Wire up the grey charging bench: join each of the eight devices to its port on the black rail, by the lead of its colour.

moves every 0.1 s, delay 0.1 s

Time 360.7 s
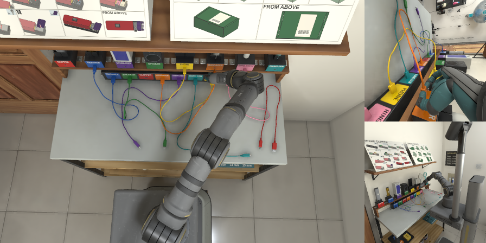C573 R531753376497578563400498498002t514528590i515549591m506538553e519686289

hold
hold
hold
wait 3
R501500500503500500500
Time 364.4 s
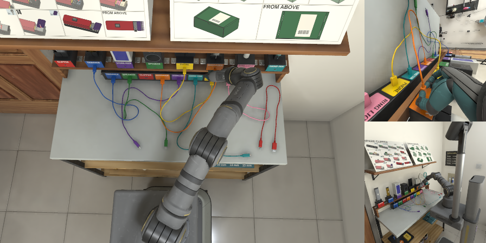C573 R532753379499575566400504494002t516528590i515549591m506538553e518689290

R498500503501514521500t501521486i504481485
R499500503500506508500t502522485i505480484
R501500503500493490500
R502500503499485477500
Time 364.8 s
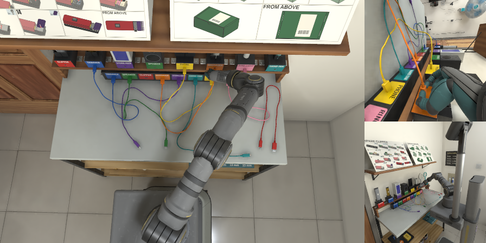C573 R531753379496575567400492503002t516529590i516549591m506538553e520689289

R502500503499486479500
R501500503500494491500
R500500503501507510500
R499500504501516523500e515504493
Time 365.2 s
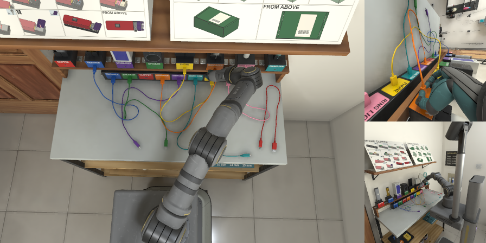C573 R531753379499575566400505494002t517529590i515549591m506538553e518689291

R499500504500514521500
R500500504500506509500
R501500503500493490500
R502500503500485477500
